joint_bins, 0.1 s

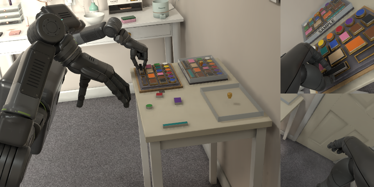R joints 164 75 -78 119 -72 112 -133, 368 -328 263, 0 0 -100, 100 0 0, 96, tips 15 -12 123, 21 106 124, 4 106 125, -13 107 122, -28 104 102. L joints 127 98 -87 123 79 -73 31, 468 434 44, 2 0 -100, -100 -8 -2, 3, tips 15 -33 124, 16 -57 126, 7 -45 63, -10 -42 56, -22 -41 51. Torso joints 71. Base. Camera 478 -1168 684, -1 90 -44, 100 -2 -8

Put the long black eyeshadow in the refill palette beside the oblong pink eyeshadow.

128 128 128 128 128 128 128 255 128 128 128 128 128 128 128 128 128 128 128 128 128 128 128 128 128 128 128 128 128 129 0 128 128 128 128 128 128 128 128 128 128 128 128 128 128 128 128 128 128 128
